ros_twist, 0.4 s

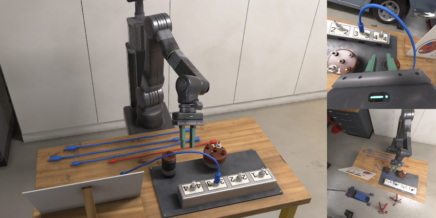R 638 31 164, 60 -15 -78, 14 -95 29, 29. Base. Camera 1556 -281 1043, -78 19 -59, 23 97 0

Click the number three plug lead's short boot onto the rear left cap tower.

twist: {linear: {x: -0.125, y: -0.196, z: -0.026}, angular: {x: -0.54, y: 0.21, z: -0.06}}
gripper: {position: 0.046}
cmd_vel: {linear: {x: 0.000, y: 0.000}, angular: {z: 0.000}}
